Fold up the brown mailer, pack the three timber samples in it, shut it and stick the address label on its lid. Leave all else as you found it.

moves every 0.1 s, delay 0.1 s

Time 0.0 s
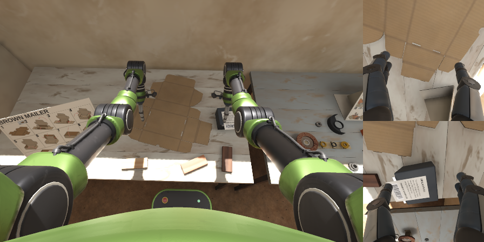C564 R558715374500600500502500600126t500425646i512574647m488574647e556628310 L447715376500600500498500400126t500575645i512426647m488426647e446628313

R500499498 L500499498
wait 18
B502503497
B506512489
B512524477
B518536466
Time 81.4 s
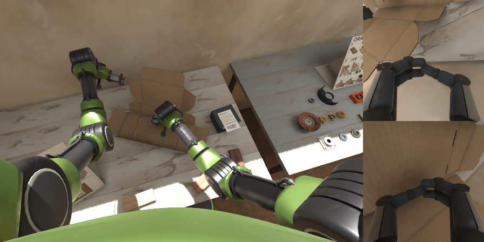C564 R468722354446581522419443512000t500496628i512504630m488504630e534649274 L422695396560578514422554534000t500504628i512495630m488496630e428638299

R502525499 L505581498
R502517498 L509567494
L510548492
Rt500500501 L507528495
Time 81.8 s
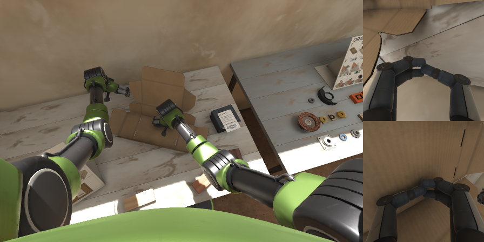C564 R468725355447583519418445515000t500497628i512504631m488504630e532647279 L424715396560579515422553533000t500504628i512495630m488496630e428636303

hold
hold
R501509498500500504500t500499501m500499500
hold
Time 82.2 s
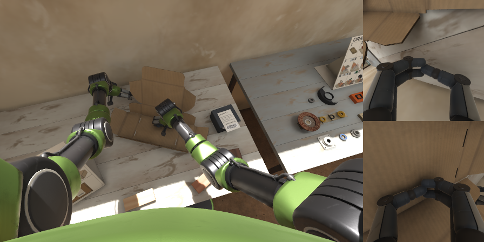C564 R468725354449584519417446515000t500497628i512504631m488505631e531646279 L424718395559579515422553533000t500504628i512495630m488496630e428636303

hold
hold
Ri500499500m500498499
L499500501
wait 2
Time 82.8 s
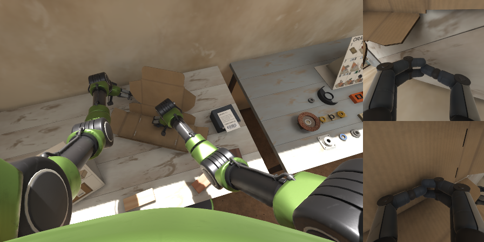C564 R468725355448584519417446515000t500497628i512505631m488505631e531646279 L424718396559579515422553533000t500504628i512495630m488496630e428636303

hold
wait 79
L511503496497500498500
L521506492494501496500
L530508488491501496500
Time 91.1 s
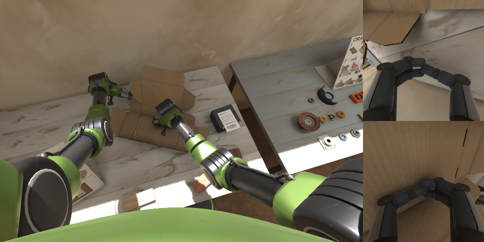C564 R468725355448584519417446515000t500497628i512505631m488505631e531646279 L428719394561578512423556531000t500504628i512495630m488496630e429635304

L529508485490500497500
L514505480492501498500
L496501474495502497500
L484495470498503497500
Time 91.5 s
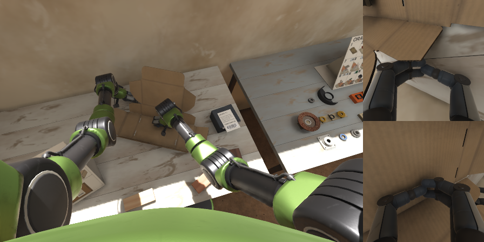C564 R468725354448584519418446516000t500497628i512505631m488505631e531646279 L432721388563577505425560527000t500504628i512495630m488496630e430637302

L482490468499504496500
L488488466
L495488464499503496500
L506492463
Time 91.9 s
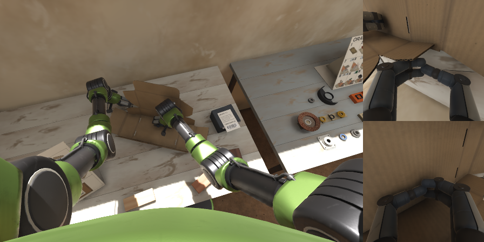C564 R468725354448584519418446515000t500497628i512505631m488505631e531646279 L428717376567575502428563529000t500504628i512496630m488496630e430644292

L513496463499500496500
L521500466499498497500
L528503470499496497500
L534504475500495498500
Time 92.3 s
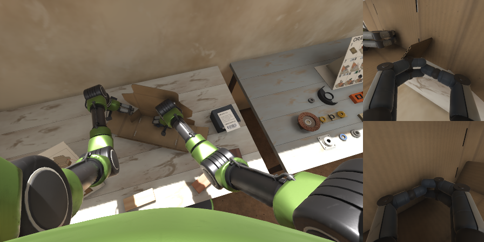C564 R468725355448584519417446516000t500497628i512505631m488505631e531646279 L434717365569572503430566527000t500504628i512496630m488496631e434650280

L537505481500494498500i500501500
L539506489500493498500
L540508496500493498500
L540509505500493499500
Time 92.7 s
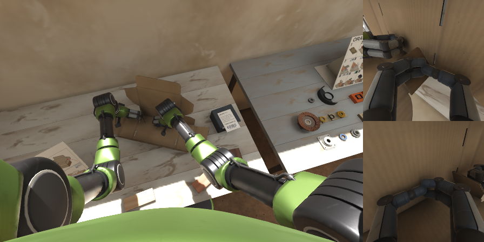C564 R468725355448584519418446515000t500497628i512505631m488505631e531646280 L447719362570571508429567521000t500504628i512496631m488496630e439653271

L536508511500494499500
L525506511
L513503508
hold
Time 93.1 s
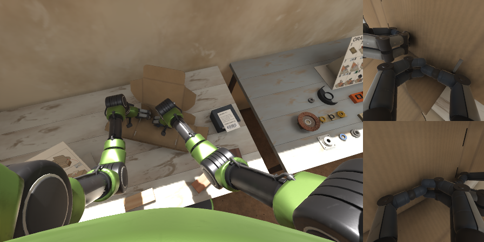C564 R468725355448584519418446516000t500497628i512505631m488505631e531646280 L454721365570571511429568518000t500504628i512496631m488496630e441653272

hold
hold
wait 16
L487496495500502500500
L472493491500505501500
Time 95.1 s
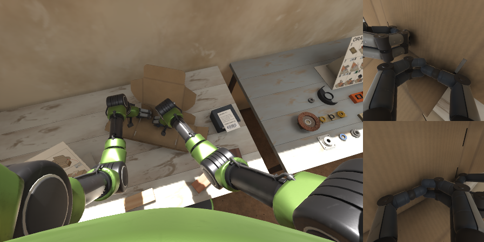C564 R468725355448584519418446516000t500497628i512505631m488505631e531646280 L455721365570570511429568518000t500504628i512496631m488496630e441653272

L459491491500506501500
L455491496500507501500
L455493503500507501500
L456494506499506503500
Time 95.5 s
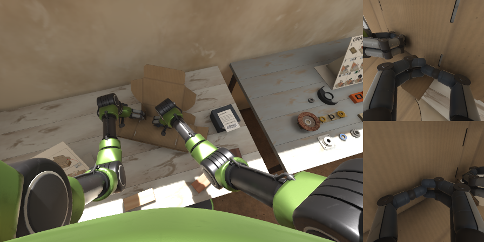C564 R468725355448584519418446516000t500497628i512505631m488505631e531646280 L440718363570571506430567524000t500504628i512496631m488496630e437652274

L460493497496499509500
L466490482492492516500
L470487467489487520500
L472485459489486521500
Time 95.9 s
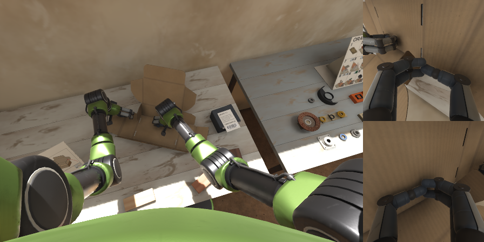C564 R468725354449584519417446516000t500497628i512505631m488505631e531646279 L429716360562578504423561519000t500504628i512496631m488496630e436652272

L474483453490489516500
L475483448493494510500
L479485443
L482491440
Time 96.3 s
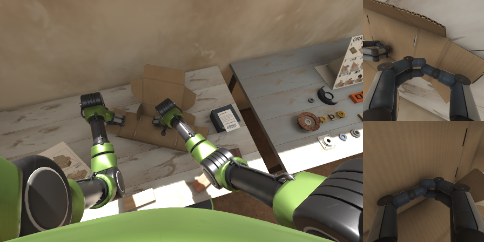C564 R468725355448584519418446516000t500497628i512505631m488505631e531646280 L418710343547588502412547503000t500504628i512496631m488496630e439655261

L489501439501500499500
L495513444505500498500
L505529462510500497500
L512539486514501497500
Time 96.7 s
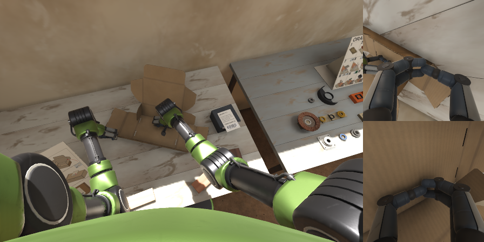C564 R468725355448584519418446515000t500497628i512505631m488505631e531646280 L415713325549587506413548506000t500504628i512496631m488496630e446656245

L511533510512503497500
L505519526506505497500
L500503535500507498500
L500495538495509498500
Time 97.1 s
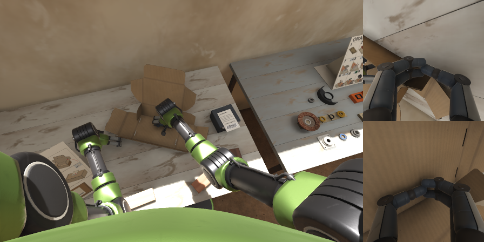C564 R468725355448583519418445515000t500497628i512505631m488505631e531646280 L418721329552585513415550514000t500504628i512496631m488496630e446656247

L507491536493509496500
L515490533492509493500
L523493528491509491500
L529498523490509490500
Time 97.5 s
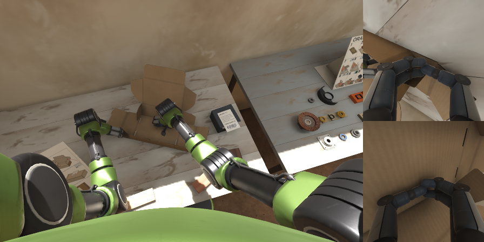C564 R468725355448584519418446516000t500497628i512505631m488505631e531646280 L422718341558581499420557519000t500504628i512496631m488496630e439655260

L533501516490507491500
L536502511491505493500
L537502504494503496500
L538503499496502498500
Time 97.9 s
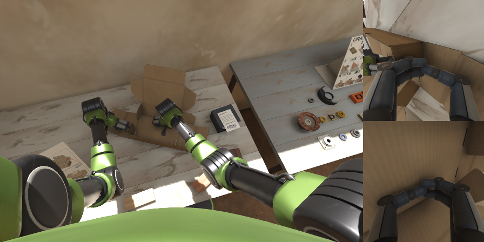C564 R468725355448584519418446516000t500497628i512505631m488505631e531646279 L431719345564575487427566518000t500504628i512496631m488496630e438653269

L536505490t500500501
L534506483
L528506476
L523504474
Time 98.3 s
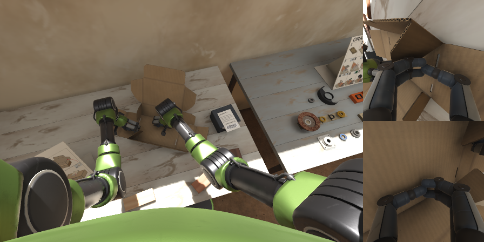C564 R468725355448584519418446516000t500497628i512505631m488505631e531646280 L443720342565575484427567517000t500504629i512496631m488496631e441654263

L515502480
hold
L503500496
hold
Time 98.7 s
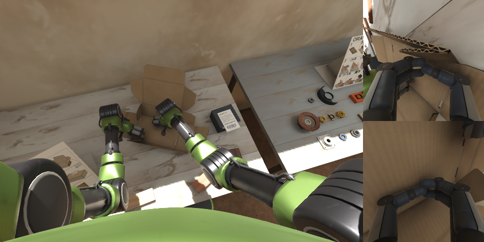C564 R468725355448584519418446515000t500497628i512505631m488505631e531646280 L448721336565575485427567517000t500504629i512496631m488496631e442655258

hold
hold
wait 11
L499500502
L489498511
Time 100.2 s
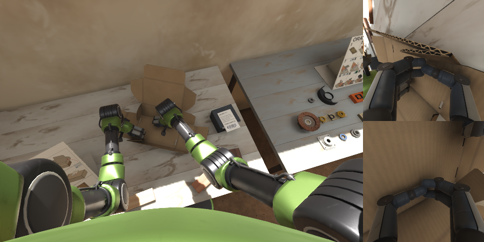C564 R468725355448584519418446516000t500497628i512505631m488505631e531646280 L448721336565574485428567517000t500504629i512496631m488496631e442655258

L478496522
L466494527501500500500
L460493525
L455492518502500500500
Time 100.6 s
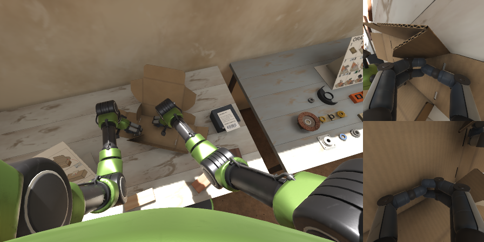C564 R468725355448584519418446516000t500497628i512505631m488505631e531646279 L438719343565574485428567517000t500504629i512496631m488496631e439654266

L453490512
L453487509
L457484508501500500500
L470487506
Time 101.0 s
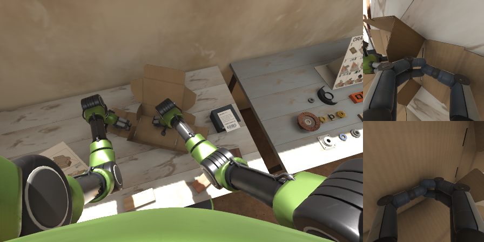C564 R468725355448584519418446516000t500497628i512505631m488505631e531646280 L423715347566574486428567518000t500504629i512496631m488496631e434652273

hold
hold
L500499500
L500499500
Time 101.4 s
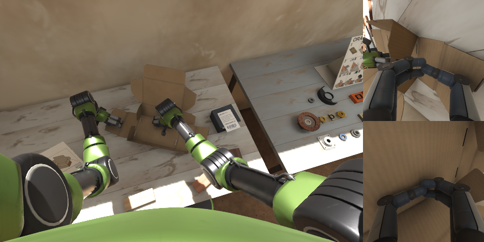C564 R468725355448584519418446516000t500497628i512505631m488505631e531646280 L419714348566574486428567519000t500504629i512496631m488496631e432651275

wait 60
Rt500498501m500499499
hold
hold
R498510497t500499501m500498499 L496496499
R494511497i500498499 L492492499
R487511496 L488488499
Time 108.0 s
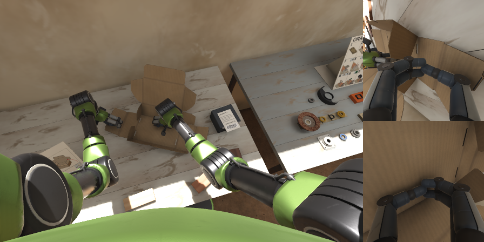C564 R468725355449584519417446516000t500497628i512504631m488504631e530646280 L417712347566574487428567519000t500504629i512496631m488496631e431651275

R480511495 L487486499
R474511494 L487485499
R474511494 L487485499
L488484498
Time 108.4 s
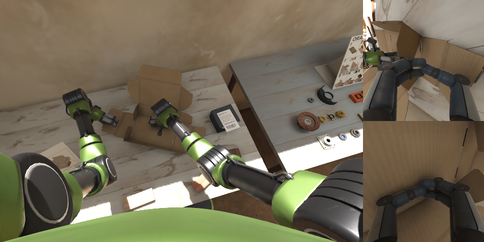C564 R462725354449584518417446515000t500496628i512504631m488504631e526644282 L413708347566574487428567519000t500504629i512496631m488496631e430651275

R491511495 L490484499
L493488499
hold
hold
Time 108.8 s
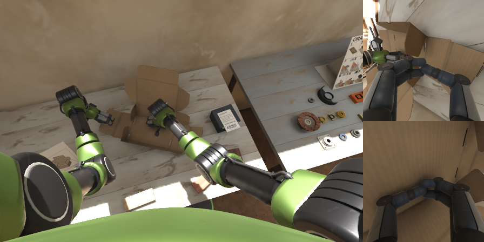C564 R460725354449584518417446515000t500496628i512504631m488504631e525643282 L411703347566574486428567519000t500504629i512496631m488496631e429650276

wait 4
L500501499
hold
hold
L500500500
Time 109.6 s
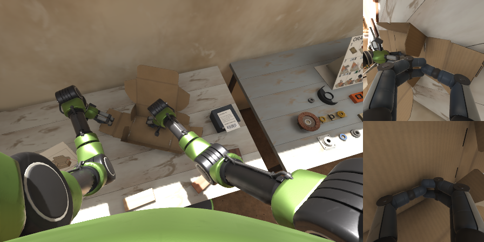C564 R460725354449584518417446515000t500496628i512504631m488504631e525643282 L411704346566574486428567519000t500504629i512496631m488496631e429650275

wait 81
R498496496 L527496503
R502483496 L555493506500500501500
R521472501 L580495504499500507500
R546466506i500499499 L588502500498500514500
R566466501 L589514499498499520500
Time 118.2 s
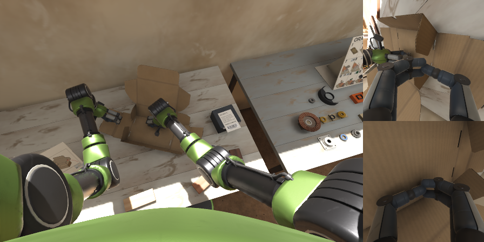C564 R466718353446582518419444515000t500496629i512504631m488504631e533647276 L432703347561578485424562518000t500504629i512496631m488496631e439653269

R574468493 L585526504498499521500
R576470486502500501500 L573540516498499515500
R576473484504501500500 L559549525499500508500
R577477486507501499500 L537546523
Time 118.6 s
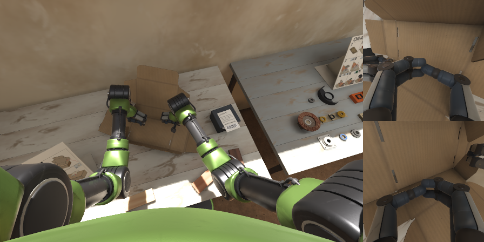C564 R486709352445581519420442514000t500496629i512504631m488504631e544653266 L454712351545588484413547516000t500504629i512496631m488496631e445652272

R576483492510501499500 L518537514
R569496509511501498500 L505528504
R558511527512502497500 L500522500
R537526546512502495500 L500515499
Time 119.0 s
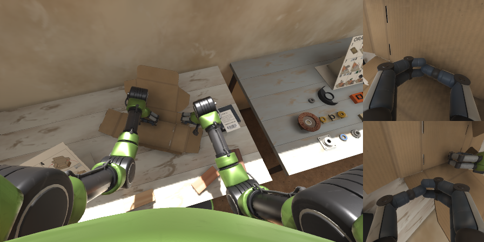C564 R510705351446579528419442509000t500496629i512504631m488504631e552655255 L461724355544588483413546516000t500504629i512496631m488496631e446651277

R516535556511502494500
R501534553509501494500 L500507499t500498499i500503498m500504499
R495527541507501495500 Lt500494497i500507496m500508497
R495516524 Lt500492494i500510494m500510495
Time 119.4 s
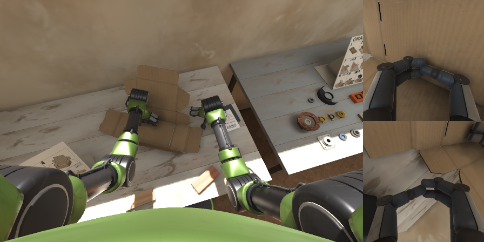C564 R517715369451578538416445504000t500496629i512504631m488504631e550653267 L461726356544588484413546516000t500502627i512496630m488494630e446651278

hold
R498501503501501499500 Lt500494496i500508496m500509497
Lt500493495i500509496m500510497
Li500509496m500510497
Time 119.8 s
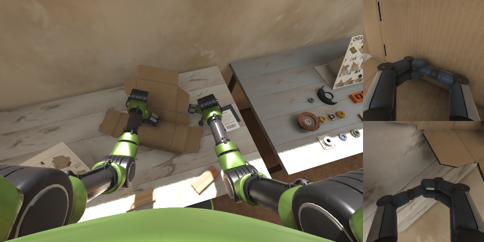C564 R515718373453578541415447503000t500496629i512504631m488504631e548653268 L461726356544588484413546517000t500500626i512497629m488496628e446651277

hold
Lt500494496i500508496m500509497
hold
R498501501
R497501501 Lt500495497i500507497m500508498
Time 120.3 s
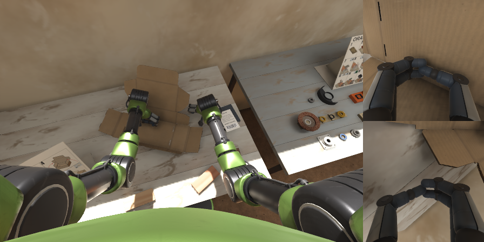C564 R515718373453578541415447503000t500496629i512504631m488504631e548653269 L461726356544588484413546517000t500500626i512497629m488496628e446651277

Lt500498499i500504499m500505500
Lt500501501i500502500m500503501
Lt500504502i500499501m500501502
Lt500499499i500503499m500504500
Lt500493495i500508496m500509497
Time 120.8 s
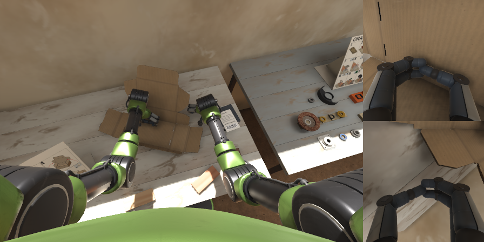C564 R515718373453578541415447503000t500496629i512504631m488504631e548653269 L461726356544588485413546517000t500502626i512496630m488495629e446651277

Lt500490493i500511494m500512495
hold
Lt500493495i500509495m500510496
Lt500496498i500507497m500508498
hold
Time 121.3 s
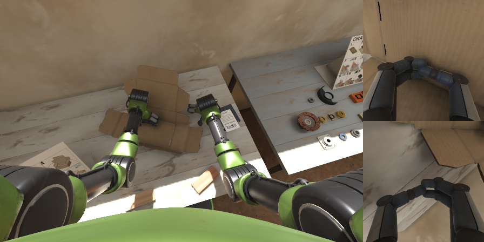C564 R515718373453578541415447503000t500496629i512504631m488504631e548653269 L461726356544588485413546517000t500501626i512497629m488496628e446651277

Lt500495497
Lt500496497
Lt500497498i500506497m500507498
Lt500499499i500504498m500505499
Lt500501500i500502499m500503500
Lt500503502i500500501m500501502
Lt500501501i500501500m500502501
Lt500496497i500506497m500507498
Lt500491493i500510494m500511495
Lt500490493i500511494m500512495
hold
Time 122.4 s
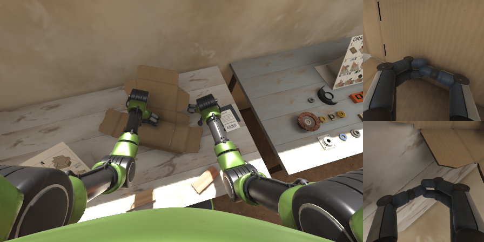C564 R515718373453578541415447503000t500496629i512504631m488504631e548653269 L461726356544588484413546517000t500499624i512497628m488496627e446651277

Lt500493495
Lt500494496i500509496m500510497
Lt500494497
Li500508496m500509497
Lt500496498i500507497m500508498
Lt500497498i500506497m500507498
Li500506498
Lt500499499i500505498m500506499
Lt500501501i500502500m500503501
Lt500504502i500500501m500501502
Lt500504502i500499501m500500502
hold
Lt500499499i500503499m500504500
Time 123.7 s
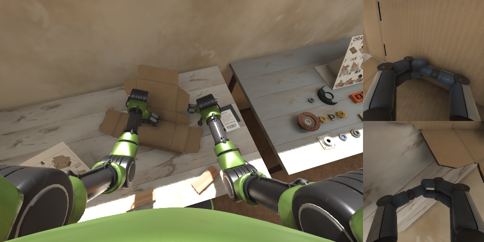C564 R515718373453578541415447503000t500496629i512504631m488504631e548653269 L461726356544588485413546517000t500502626i512496629m488495628e446651277

Lt500494496i500507496m500508497
Lt500490493i500510494m500511495
Lt500491494
Lt500492495i500510495m500511496
hold
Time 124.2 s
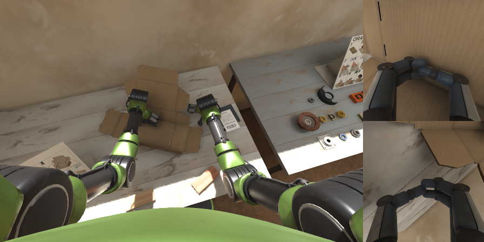C564 R515718373453578541415447503000t500496629i512504631m488504631e548653269 L461726356544588485413546517000t500499625i512497629m488496628e446651277

hold
Lt500495497i500508496m500509497
hold
Lt500495497
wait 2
Li500508496m500509497
Lt500498499i500505498m500506499
Lt500501501i500502500m500503501
Lt500505503i500500501m500501502
Lt500505503i500499501m500500502
hold
Lt500500501i500502500m500503501
Lt500495497i500506497m500508498
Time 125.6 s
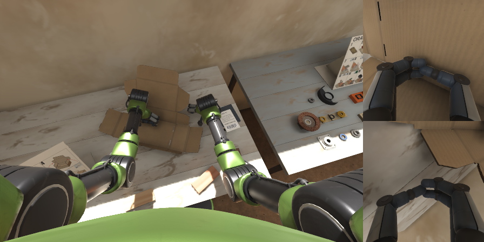C564 R515718373453578541415447503000t500496629i512504631m488504631e548653269 L461726356544588485413546517000t500501626i512496629m488495628e446651277

Lt500491493i500510494m500511495
hold
Lt500493495
Lt500493495i500510495m500511496
Lt500493496
hold
Lt500494496i500509496m500510497
Lt500496498i500507497m500508498
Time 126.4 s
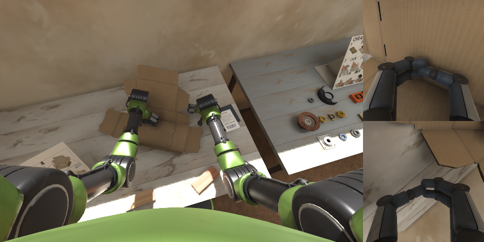C564 R515718373453578541415447503000t500496629i512504631m488504631e548653269 L461726356544588485413546517000t500499625i512498629m488496628e446651277

hold
R499500500
R493503500498500503500 L498507499t500497498i500506497m500507498
R486507500496500507500 L498508499
R480509499494500508500 Lt500499500i500504498m500506499
R478507498493499507500 Lt500501501i500503500m500504501
R486504487494498505500 Lt500504503i500500501m500502502
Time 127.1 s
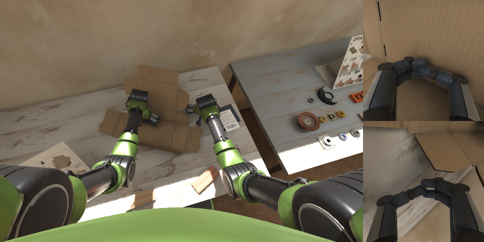C564 R509721373447577537419441506000t500496629i512504631m488504631e547652273 L461726356544589485413546517000t500500625i512497629m488496628e446651278

R497501475497497504500 Lt500505503i500499502m500501502
R504497465499497503500 Lm500501502
R504494461500497503500 Lt500502501i500502500m500503501
R497491462501497503500 Lt500496497i500506497m500508498
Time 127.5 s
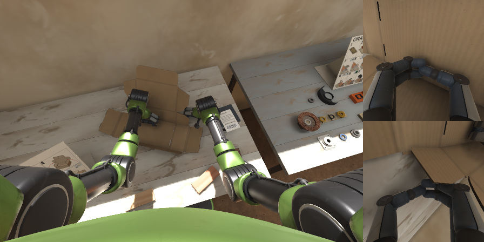C564 R509720365444576533421439506000t500496629i512504631m488504631e550654265 L461726356544589485413546517000t500501625i512496629m488494628e446651278

R488489465501497504500 Lt500491494i500510495m500512496
R479489469 Li500510495
R473490474501499503500
R467496479501501503500 Li500510496
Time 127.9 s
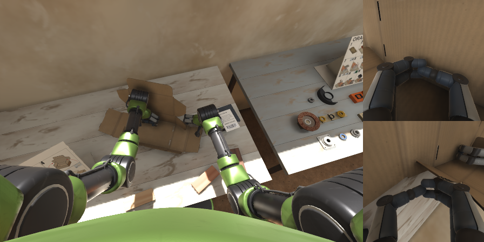C564 R504717353440573532424436503000t500496629i512504631m488504631e551655255 L461726356544589485413546517000t500498624i512497628m488496627e446651278

R463501485500503503500
R460504492500505502500
R458504500500507502500 Lt500494496
R459506507500507502500 Li500509496
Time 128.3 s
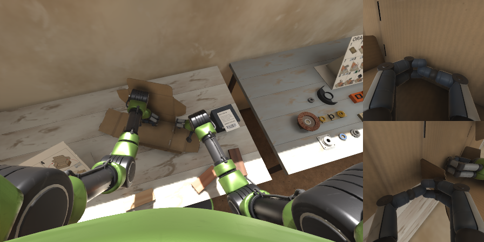C564 R493717349439571535425434506000t500496629i512504631m488504631e550655255 L461726356544589485413546517000t500498624i512497628m488496627e446651278

R461508513500507502500 Lm500510497
R466510521500507502500 Lt500494497
R471511524500506501500
R481509520 Lt500495497
